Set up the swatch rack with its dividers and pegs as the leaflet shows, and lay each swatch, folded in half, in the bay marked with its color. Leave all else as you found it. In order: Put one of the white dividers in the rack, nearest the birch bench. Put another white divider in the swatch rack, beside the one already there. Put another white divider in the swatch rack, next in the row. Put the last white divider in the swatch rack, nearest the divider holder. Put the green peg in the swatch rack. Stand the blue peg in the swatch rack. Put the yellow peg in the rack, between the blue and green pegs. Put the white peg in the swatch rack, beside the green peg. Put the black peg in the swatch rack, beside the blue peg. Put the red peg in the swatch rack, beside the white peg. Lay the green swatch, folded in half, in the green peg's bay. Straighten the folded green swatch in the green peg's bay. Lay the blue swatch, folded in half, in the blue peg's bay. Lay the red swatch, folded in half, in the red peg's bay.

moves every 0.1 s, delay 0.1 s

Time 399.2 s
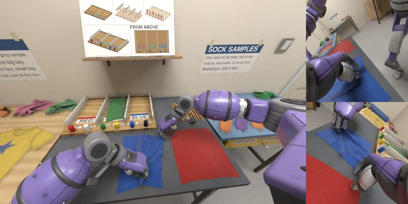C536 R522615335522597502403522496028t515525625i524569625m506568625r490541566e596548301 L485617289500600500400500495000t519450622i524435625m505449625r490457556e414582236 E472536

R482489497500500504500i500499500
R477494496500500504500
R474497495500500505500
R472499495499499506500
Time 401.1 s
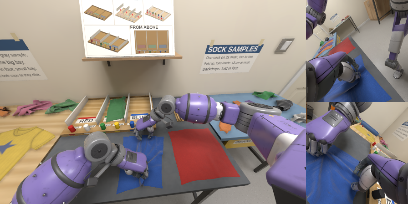C536 R489611329500600501400500495028t515525625i524568626m506568625r490541566e582557308 L485617289500600500400500495000t519450622i524435625m505449625r490457556e414582236 E472536

R498503499
R496505498500502501500i500501500
R495507498500503501500
R497509498
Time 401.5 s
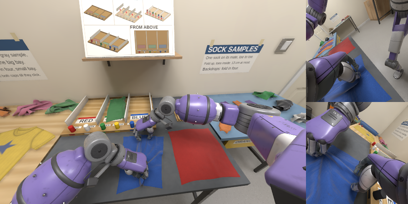C536 R488612329499600500400499497031t515524625i524570626m506570625r490541566e582558308 L485617289500600500400500495000t519450622i524435625m505449625r490457556e414582236 E472536

R499510499
R500508500
R500505500
R500503500
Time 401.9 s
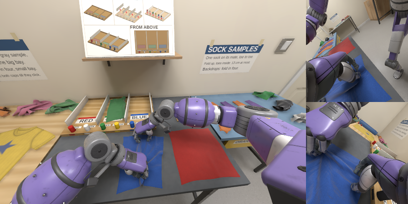C536 R487616328498600500400498498031t515523625i524570626m506570625r490541566e582560308 L485617289500600500400500495000t519450622i524435625m505449625r490457556e414582236 E472536

hold
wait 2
R500501500
R500502500
R500502500
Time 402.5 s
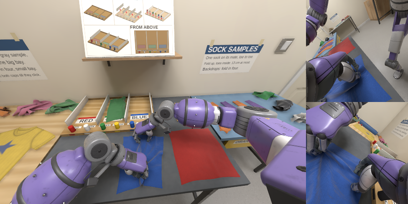C536 R487617328499600500400499498031t515523625i524570626m506570625r490541566e581560308 L485617289500600500400500495000t519450622i524435625m505449625r490457556e414582236 E472536

R500502500
hold
hold
Rt500506500i500494500m500495500
hold
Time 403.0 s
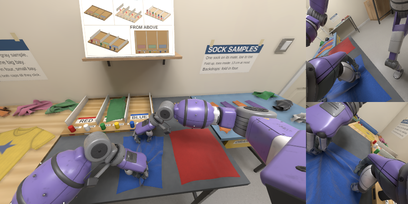C536 R487618328499600500400499498031t515524625i524570626m506570625r490541566e581560308 L485617289500600500400500495000t519450622i524435625m505449625r490457556e414582236 E472536

Rt500506500i500493500m500495500
R500502500t500508499i500493499m500495500
Rt500503499i500493499m500495500
Ri500494500m500495500
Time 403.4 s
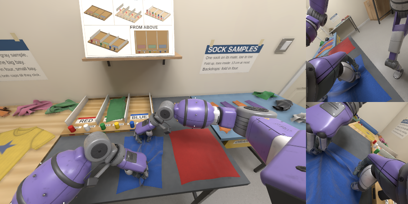C536 R487617328499600500400499498021t515526625i524561625m506563625r490541566e581560308 L485617289500600500400500495000t519450622i524435625m505449625r490457556e414582236 E472536

R499501500i500495500m500495500
Ri499495500m500495500
Ri499494500m500495500
R500501500i500494500m500495500
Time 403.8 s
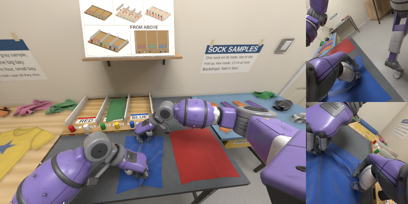C536 R487618328499600500400499498014t515526625i524555626m506557625r490541566e581560308 L485617289500600500400500495000t519450622i524435625m505449625r490457556e414582236 E472536

R500502500i500494499m500495500
Ri500494498m500495500
Rm500494500
Rt500502500i500499500m500496499
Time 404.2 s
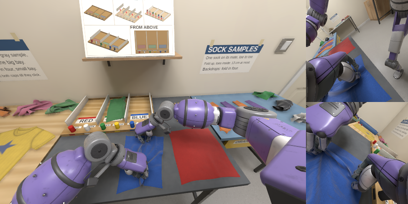C536 R487618328498600500400498498007t515527624i524548625m506552626r490541566e581560308 L485617289500600500400500495000t519450622i524435625m505449625r490457556e414582236 E472536

Rt501509498i499498499m499496497r500500499
Rt501516496i498495498m499494496r500500497
Rt502521494i497492497m499493496
Rr500500497
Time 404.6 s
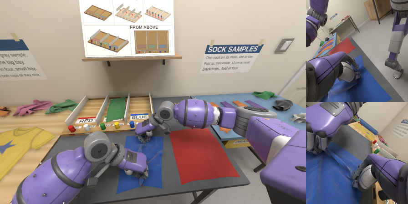C536 R487618328499600500400499498000t515533624i523546624m506547623r490541564e581560308 L485617289500600500400500495000t519450622i524435625m505449625r490457556e414582236 E472536

Rr500500497
Rt502518494i497492496m500494497
Rr500500497
Ri497491496
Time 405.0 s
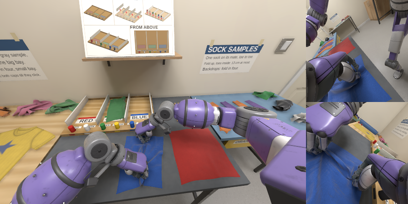C536 R487618328499600500400499498000t515533624i523547624m507546624r490541561e581560308 L485617289500600500400500495000t519450622i524435625m505449625r490457556e414582236 E472536

Rr500501497
hold
Rt502519494m498493497r500501498
Rr500501498
hold
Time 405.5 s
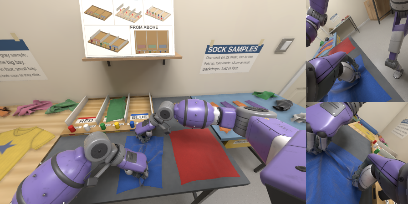C536 R487618328499600500400499498000t515533624i523547625m507546624r490542557e581560308 L485617289500600500400500495000t519450622i524435625m505449625r490457556e414582236 E472536

Rr500501499
Rm498493496
hold
R500499500500500501500 L500498500
R500494500 L500493500
R499488500501500502500 L500489500500501500500
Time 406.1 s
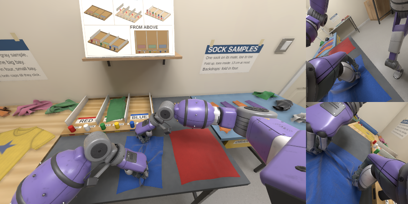C536 R487617328498600500400498498000t515534624i523547625m507546624r490543556e582560307 L485616289500600500400500495000t519450622i524435625m505449625r490457556e414582236 E472536

R499486500 L500488500
R499486499502500503500 L500488500501500500500
R499484500504499505500 L500487500502499500500
R499482500505498506500 L500486499503499500500
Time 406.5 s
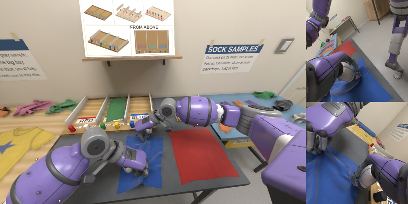C536 R487611328494600502400494498000t515534624i523547625m507546624r490543556e583558307 L485611289500600501400500495000t519450622i524435625m505449625r490457556e414581237 E472536

R498482500504498506500 L500487499503499500500
R498483500504498506500 L500487500503499500500
R499483500505498507500 L500486500503500500500
R499487499504499505500 L500489500
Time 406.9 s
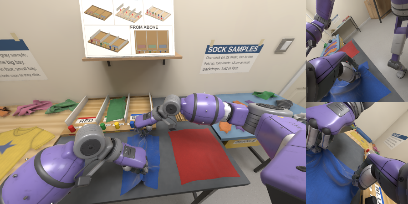C536 R486603328485598509401485494000t515534624i523547625m507546624r490543556e587556306 L485605289500600506400500494000t519450622i524435625m505449625r490457556e412579238 E472536

R499494499
R499499500500500501500
hold
L500500500
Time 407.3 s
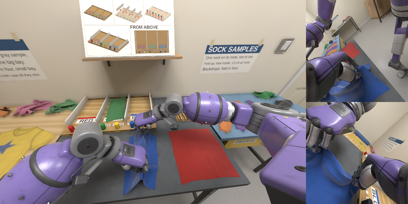C536 R485601328481597512402482493000t515534624i523547625m507546624r490543556e589555305 L485603289500600507400500494000t519450622i524435625m505449625r490457556e412578238 E472536

hold
hold
R499492501502498503500 L500492500502499501500
R498484501505497505500 L500484500503499501500
R498481500505497506500 L501482499503499500500
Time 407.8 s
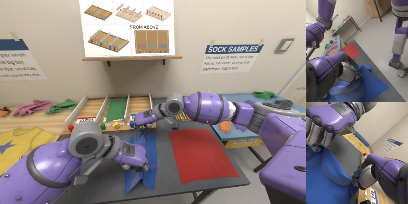C536 R485598329478597513403479491000t515534624i523547625m507546624r490543556e589555305 L485600289499600508400499493000t519450622i524435625m505449625r490457556e412578238 E472536

R497482500505497507500 L501481499503499500500
R497483501505497507500 L500482500503498501500
R498482501505497507500 L501482500503499501500
R498482500505497507500 L501482500503499500500
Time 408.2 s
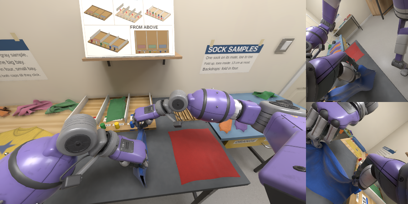C536 R483590329468593520406470485000t515534624i523547625m507546624r490543556e592553304 L485592289498599513400499491000t519450622i524435625m505449625r490457556e411575241 E472536

R498483500505497507500 L500483500503499500500
R498483500505497507500 L500483500503499500500
R499484500505497507500 L500484500503500500500
R499484500505497507500 L500483500503500500500
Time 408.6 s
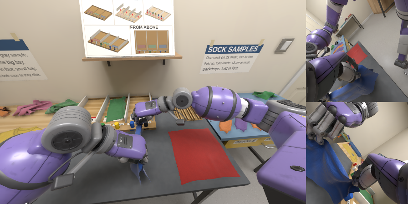C536 R482582329457587525410462478000t515534624i523547625m507546624r490543556e594551302 L485585289498598518400499490000t519450622i524435625m505449625r490457556e410572243 E472536

R499485501504498506500 L501484500503499500500
R499490501503499504500 L501490500
hold
hold
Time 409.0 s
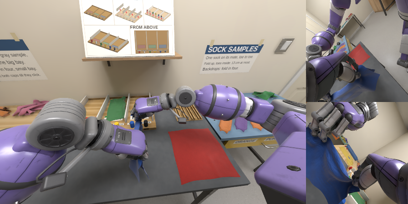C536 R482577330450582528414457473000t515534624i523547625m507546624r490543556e596550301 L485579289497598521401500489000t519450622i524435625m505449625r490457556e409569245 E472536

hold
hold
hold
hold
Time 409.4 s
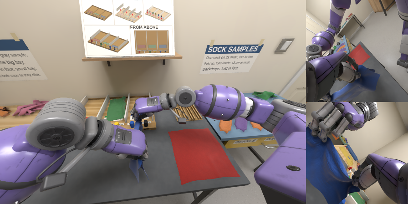C536 R481577330450582528414457474000t515534624i523547625m507546624r490543556e596550301 L485579289497598521401500490000t519450622i524435625m505449625r490457556e410569245 E472536

hold
hold
hold
hold
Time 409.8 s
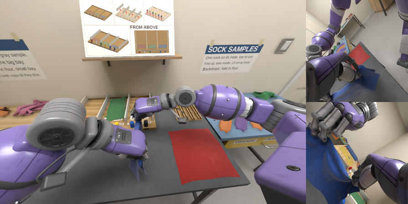C536 R481577329450582528414457474000t515534624i523547625m507546624r490543556e596550301 L485579289497598521401500490000t519450622i524435625m505449625r490457556e410569245 E472536

hold
hold
hold
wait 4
B503499500
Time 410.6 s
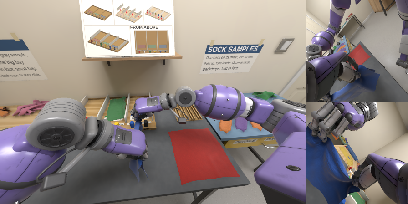C536 R481577329450582528414457474000t515534624i523547625m507546624r490543556e596550301 L485579289497598521401500490000t519450622i524435625m505449625r490457556e410569245 E472536

B514495500
B529489500
L499502504 B541484500
B547481499
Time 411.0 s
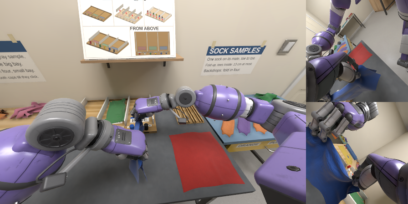C536 R481585331450582529414457474000t515534624i523547625m507546624r490543556e596558301 L485587291497598522401500490000t519450622i524435625m505449625r490457556e410577245 E472536

B546481499
B537485500
B523492500
hold
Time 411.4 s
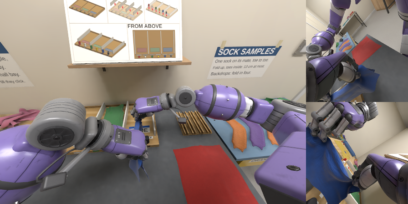C536 R481579333450582528414457475000t515534624i523547625m507546624r490543556e595552301 L484582293498598521400500490000t519450622i524435625m505449625r490457556e408571246 E472536

hold
hold
hold
hold
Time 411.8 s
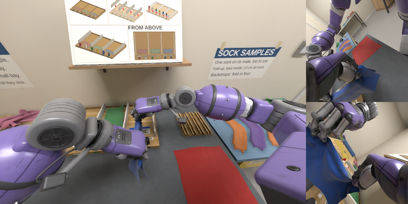C536 R481579332450582529414457474000t515534624i523547625m507546624r490543556e595552303 L485581292498598521400500491000t519450622i524435625m505449625r490457556e408571248 E472536

hold
hold
hold
hold
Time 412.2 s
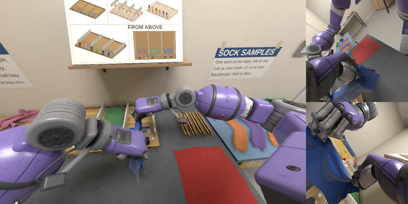C536 R481579332450582529414457474000t515534624i523547625m507546624r490543556e595552302 L485581291498598521400500490000t519450622i524435625m505449625r490457556e408571248 E472536

hold
hold
hold
hold
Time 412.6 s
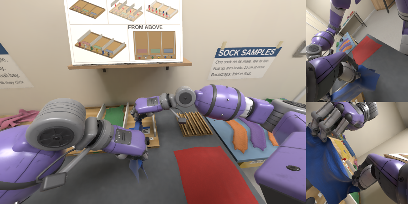C536 R481579332450582529414457474000t515534624i523547625m507546624r490543556e595552302 L485581291498598521400500490000t519450622i524435625m505449625r490457556e408571248 E472536

hold
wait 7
R498498507500499502500 L498497507501500500500
R495496513500499503500 L495494513502500500500
R494496516501499503500 L494494516503500500500
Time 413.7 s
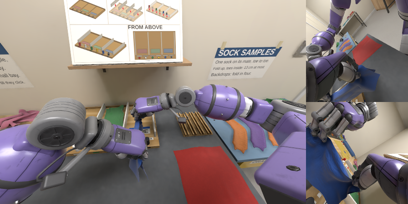C536 R481578333449581528414456474000t515534624i523547625m507546624r490543556e595553303 L484581293498598522400500490000t519450622i524435625m505449625r490457556e408570248 E472536

R494496516501498504500 L494494516503500500500
R495496516500498504500 L494493515503500500500
R494496516500499503500 L493494516503500500500
R490498518501499503500 L489496518503500501500
